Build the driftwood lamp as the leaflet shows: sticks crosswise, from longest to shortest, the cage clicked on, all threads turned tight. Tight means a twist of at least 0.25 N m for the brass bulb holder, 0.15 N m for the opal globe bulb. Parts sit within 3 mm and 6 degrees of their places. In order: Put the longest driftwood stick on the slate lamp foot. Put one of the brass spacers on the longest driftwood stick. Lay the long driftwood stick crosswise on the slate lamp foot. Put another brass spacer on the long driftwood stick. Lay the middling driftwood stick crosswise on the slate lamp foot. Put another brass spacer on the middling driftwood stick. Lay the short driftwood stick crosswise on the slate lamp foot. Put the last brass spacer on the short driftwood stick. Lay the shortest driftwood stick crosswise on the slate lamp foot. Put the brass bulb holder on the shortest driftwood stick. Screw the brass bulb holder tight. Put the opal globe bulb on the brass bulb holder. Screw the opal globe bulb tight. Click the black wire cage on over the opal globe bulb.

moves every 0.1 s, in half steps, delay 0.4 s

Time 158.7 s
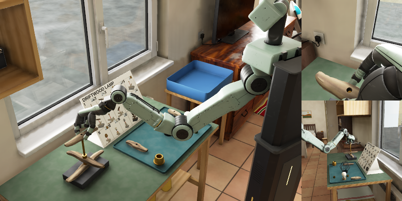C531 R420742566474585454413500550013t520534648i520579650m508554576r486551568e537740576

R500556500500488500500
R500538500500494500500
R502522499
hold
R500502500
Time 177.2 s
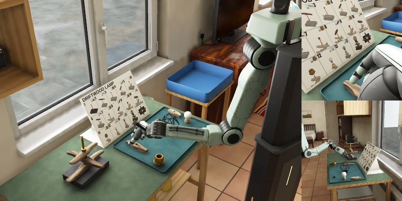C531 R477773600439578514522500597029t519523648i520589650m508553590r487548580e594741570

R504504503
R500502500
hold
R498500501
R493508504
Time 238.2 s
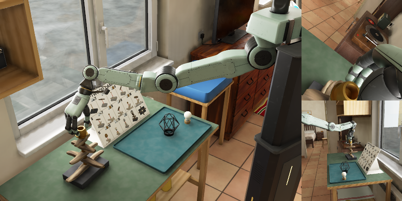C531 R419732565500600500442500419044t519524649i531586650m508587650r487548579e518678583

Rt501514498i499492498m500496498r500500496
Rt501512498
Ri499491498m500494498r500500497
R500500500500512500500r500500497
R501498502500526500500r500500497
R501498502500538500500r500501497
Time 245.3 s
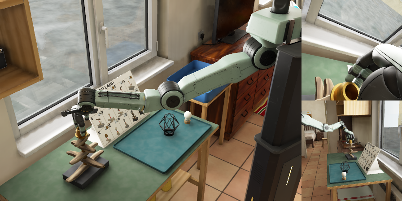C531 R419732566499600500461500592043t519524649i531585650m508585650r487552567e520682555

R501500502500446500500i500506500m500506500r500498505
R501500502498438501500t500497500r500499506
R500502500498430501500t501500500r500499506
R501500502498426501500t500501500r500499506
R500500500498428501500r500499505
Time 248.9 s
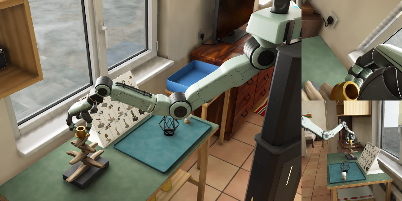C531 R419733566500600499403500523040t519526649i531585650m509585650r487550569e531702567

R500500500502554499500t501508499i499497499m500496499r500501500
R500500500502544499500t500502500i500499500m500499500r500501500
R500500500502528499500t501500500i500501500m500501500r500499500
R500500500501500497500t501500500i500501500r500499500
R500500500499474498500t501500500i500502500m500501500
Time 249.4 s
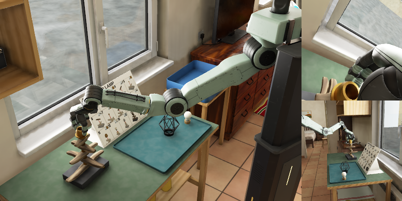C531 R419733566499600499438500578040t519525649i531584650m509585650r487551568e524690557

R501500502500458500500t500499500m500501500
R501500502501450502500t500496500i500504500m500504500
R501500502500446500500t499494499i500506500m500506500r500499504
R501500502500438500500t500496500r500499506
R500500500498432501500t500499500r500500508
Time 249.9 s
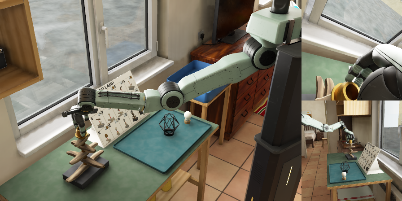C531 R419733565500600500456500590043t519524649i531586650m509587650r487551568e521684556

R500500500497428499500r500499507
R500500500498426501500r500499506
R501500502498428501500
R501500502498428501500
R500500500497428499500
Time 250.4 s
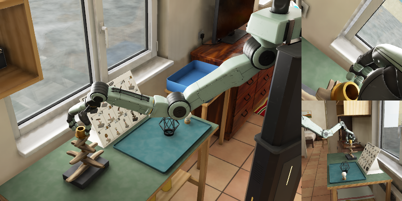C531 R419733565500600501413500550055t519518649i531592650m509593650r487550573e530700563

R500500500497428499500i499500500
R498498501497430499500
R501498502497434499500
R501498502497440499500
R500500500497444499500t500502500i500498500m500498500
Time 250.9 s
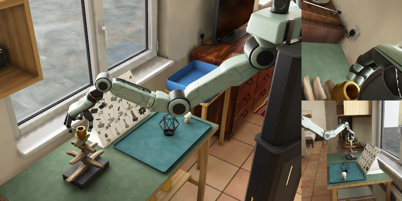C531 R419733565500600501402500483054t519519649i531592650m509593650r487549579e530701573

R500498500497454499500t500505500i500495500m500495500
R502498499498464501500t500505500
R503498501500480500500t500505500i500495500m500495500
R501498502t500504500i500495500m500495500
Rt500504500i500495500m500495500
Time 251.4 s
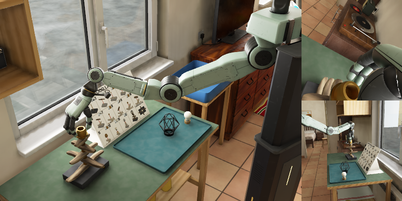C531 R419733565500600501429500429054t519519649i530592650m509593650r487549579e522686581

Rt500502500i500499500m500499500
R500500500500502500500t500506499i500498500m500498499r500500499
R501500502500514500500t501511498i500497499m499496498r500500496
R500500500500530500500t501512497i500495498m499495498
R502500499500542500500t501513497i499493498m500493498r500500496
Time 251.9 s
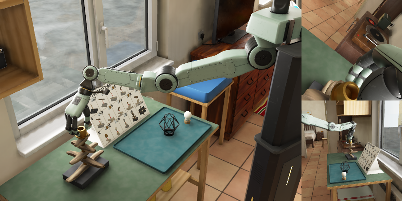C531 R419733565500600500442500418042t520524649i530585650m509586650r487549579e518677583

R502500499500548500500t501512498i499493499r500500497
R500498500500552500500r500500497
R500498500500558500500r500501497
R500500500500566500500
R500500500500570500500r500501497
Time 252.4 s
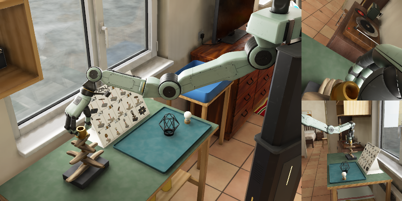C531 R419733566500600500427500432040t519526648i531585649m508586649r487549575e522688581

R500500500502570499500
R500500500503572501500t502512498r500501497
R499500498503572501500
R500500500502572499500
R500500500502572499500t503513498r499501499
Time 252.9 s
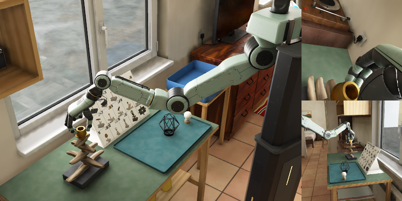C531 R419733566500600499401500484040t519526649i531585650m508585649r487550571e530701574

R500500500502574499500
R500500500502568499500
R499500498503562498500
R500500500501558497500t502511498i499495499m500496499
R500500500501548497500t501505500i499498500m500498500
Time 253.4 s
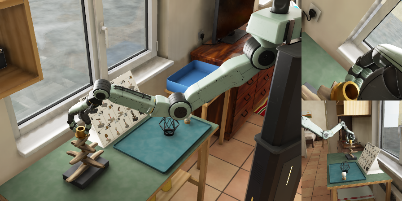C531 R419733566499600499410500544040t519526649i531584650m508585649r487551568e530700563

R500500500502538499500t501500500i500501500m500501500
R500500500502512499500t501500500
R500500500501482497500t501500500i500501500m500501500
R500500500500462500500t500499500i500501500m500501500
R500500500500452500500t500498500i500503500m500502500
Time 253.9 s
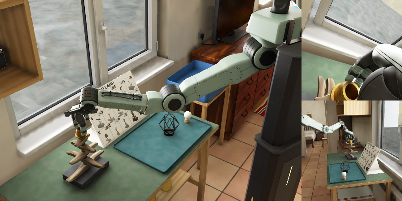C531 R419733566500600500455500589041t519525649i531584650m508585650r486552567e521684556

R503500501500448500500t499494500i500507500m500506500r500499502
R501500502500442500500r500499506
R501502502500434500500t500498500
R501500502498430501500r501499507
R501500502497428499500r501499506
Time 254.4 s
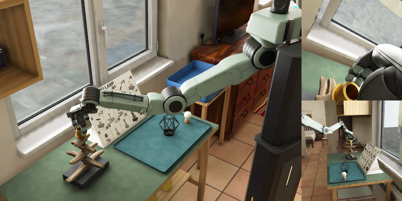C531 R419733565500600500440500580045t520523649i531587650m508587650r486552567e524690557

R500500500497430499500r501498505
R500500500498430501500r500499503
R500502500498428501500r500499502
R500500500497428499500
R499498503497430499500
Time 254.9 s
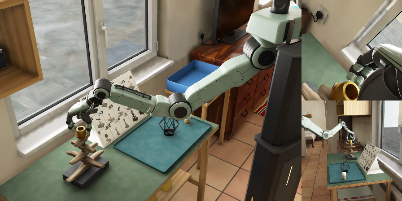C531 R419733566500600501405500530054t519519649i531593650m508592650r487550576e531702566

R499500503497432499500
R500500500497438499500
R502498499497442499500
R500498500497448499500t500504500i500496500m500497500
R501498502499458498500t500506500i500495500m500495500
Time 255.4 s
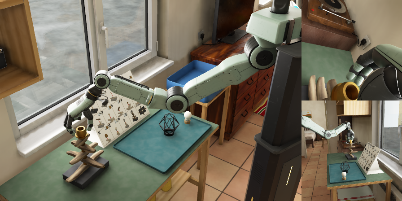C531 R419733565500600501407500463054t520519649i531593650m508592650r487548580e528698576

R503498501499472498500i500495500m500495500
Rt500505500i500495500m500495500
Rt500505500i500495500m500495500
Rt500500499i500494500m500499500
R500500500500500500500t500503499i499499499m500499499
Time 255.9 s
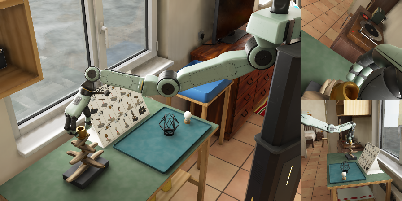C531 R419733565500600500438500421049t520522649i531590650m508590650r487548580e519681582

Rt500508498i499497499m500497499r500500498
Rt501513498i499496499m500495499r500500496
Rt501513498i500495499m500494499
Rr500500496
R500498500i499494499r500500497
Rr500500497
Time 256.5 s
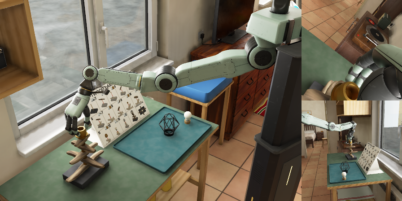C531 R419733565500600500442500418042t520525649i531585650m508586650r487548579e518677583

Rr500501497
hold
Rr500501497
R500498500500502500500
R500498500500514500500r500501497
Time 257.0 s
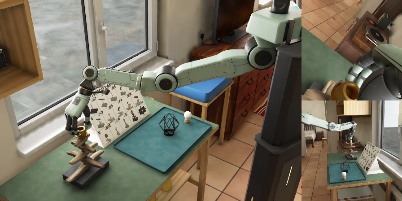C531 R419733565500600500442500418040t520526649i531585650m508586650r487548573e518677583

R500498500500530500500
R501498502500542500500
R500498500501548502500r499502499
R500498500501550502500
R500498500500558500500
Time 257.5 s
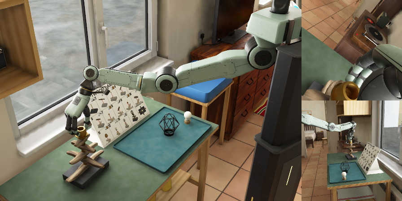C531 R419733565500600500441500420040t520526649i531585650m508586650r487549570e519680583

R500498500500566500500
R500498500502570499500
R500498500502572499500
R500498500502572499500
R500498500502572499500
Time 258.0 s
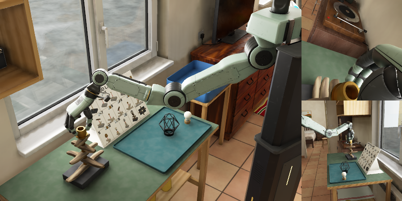C531 R419733565500600499409500458040t520526649i531585650m509586650r486552567e527697578

R501498502502572499500
R501498502503572501500
R501498502502574499500
R501498502502568499500
R500498500502560499500
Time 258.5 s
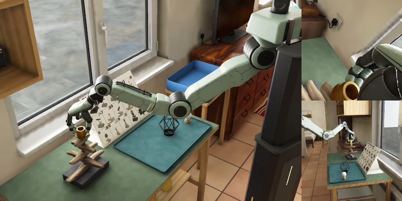C531 R419733565500600499403500525040t520526649i531585650m509586650r486552567e531702567

R501498502502556499500t500510498i500496499m499495498
R501498502502550499500t500504499i500498499m500498499
R501498502500540500500t501500500i500501500m500501500
R500498500500512500500t501500500
R500498500500480500500t501500500i500502500m500502500
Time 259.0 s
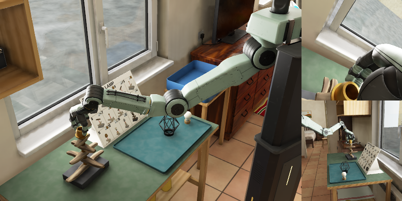C531 R419733565500600500434500575040t520526649i531584650m509586650r486552567e525692558

R501500502500460500500t501500500
R503500501500452500500t500498500i500503500m500503500
R503500501500450500500t499495500i500506500m500506500r500499502
R501502502500442500500t498494499i500506500m500505500r501497507
R500502500500434500500t499497500r501497508
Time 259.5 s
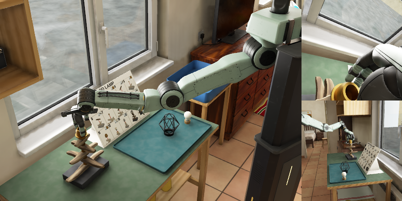C531 R419733565500600500456500590044t520523649i531585650m508587650r486552567e521683555

R500500500500428500500t499500500r501498508
R500500500498426501500r500499505
R501500502497426499500r500500504
R500500500497428499500t500501500
R500500500497428499500
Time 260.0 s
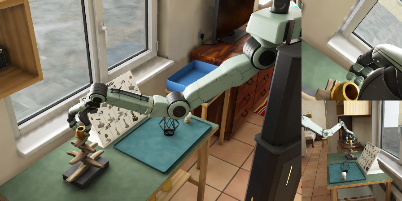C531 R419733566500600501416500555056t520518648i531592650m508593650r487549573e529699562

R500500500498428501500
R498498501497430502500
R501500502497432499500
R500498500497438499500
R500498500497442499500
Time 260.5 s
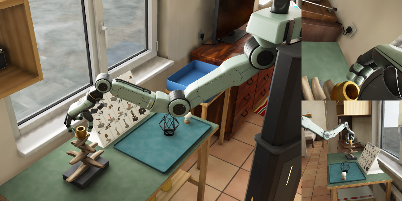C531 R419733565500600501400500495055t519519649i531593650m508593650r487549579e530701572

R500498500497450499500t500504500i500497500m500496500
R500498500497460499500t500505500i500495500m500495500
R502498499499474498500t500505500m500495500
R503498501500488500500t500504500i500496500m500495500
Rt500504500i500496500m500495500
